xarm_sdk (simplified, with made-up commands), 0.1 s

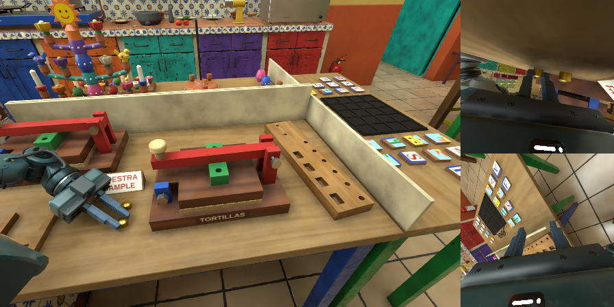R 447 -298 229, 51 -9 -85, -86 -8 -51, 49. L 301 357 18, -2 -87 -49, 100 -2 0, 18. Base. Head 20 38. Camera 111 29 425, 74 27 -61, 34 -94 0
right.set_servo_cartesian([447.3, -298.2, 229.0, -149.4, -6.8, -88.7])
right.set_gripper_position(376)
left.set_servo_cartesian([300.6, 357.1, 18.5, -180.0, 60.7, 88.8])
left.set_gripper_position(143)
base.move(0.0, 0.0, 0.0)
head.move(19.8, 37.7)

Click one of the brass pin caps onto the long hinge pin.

right.set_servo_cartesian([445.8, -270.7, 221.1, -150.5, -6.6, -83.6])
right.set_gripper_position(67)
left.set_servo_cartesian([300.6, 357.1, 40.5, -180.0, 60.7, 88.8])
left.set_gripper_position(3)
base.move(0.1, -0.2, 0.0)
head.move(19.7, 37.8)
